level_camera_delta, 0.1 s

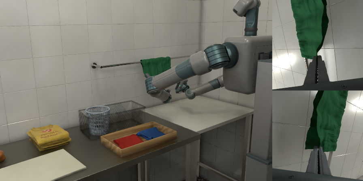R 284 399 2205, -50 -51 70, 30 -86 -42, 2. L 74 381 2052, -50 -51 70, -30 86 42, 3. Base. Camera 710, -1 24 97, 100 2 0

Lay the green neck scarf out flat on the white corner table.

R512493484497499498503 L510493485497500498503 B500500500
